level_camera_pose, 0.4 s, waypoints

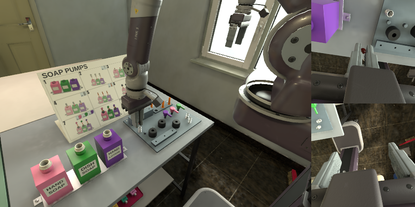R 380 157 783, 0 100 0, 73 0 68, 94. L -50 390 453, 0 100 1, 74 -1 67, 10. Base. Camera 519, 3 55 83, 100 -5 0
R595539446500600500573500568094 L487597363500600501574499567010 B500500500

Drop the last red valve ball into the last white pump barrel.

L466591351500600500574500567007
